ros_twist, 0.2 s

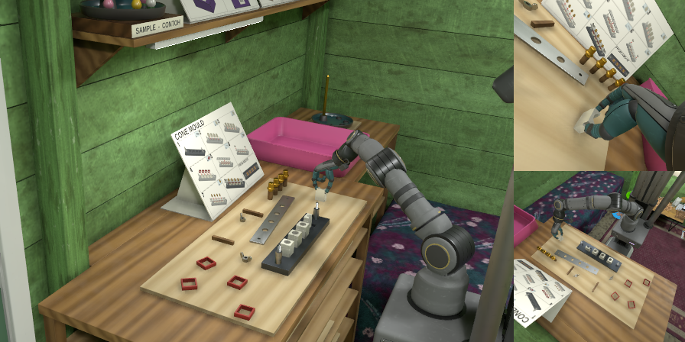R 513 -372 57, 0 0 -100, 99 -12 0, 15, tips 13 19 104, 13 58 105, 6 36 61. Base. Camera -1 1325 854, 38 -84 -39, -90 -43 5

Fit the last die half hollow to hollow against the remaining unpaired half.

twist: {linear: {x: 0.000, y: 0.000, z: 0.006}, angular: {x: 0.00, y: 0.00, z: 0.00}}
gripper: {position: 0.000}
thumb: {thumb_x: 0.000, thumb_y: 0.008, thumb_z: 0.000}
index: {index_x: 0.000, index_y: -0.007, index_z: -0.003}
middle: {middle_x: 0.000, middle_y: 0.000, middle_z: -0.006}
cmd_vel: {linear: {x: 0.000, y: 0.000}, angular: {z: 0.00}}
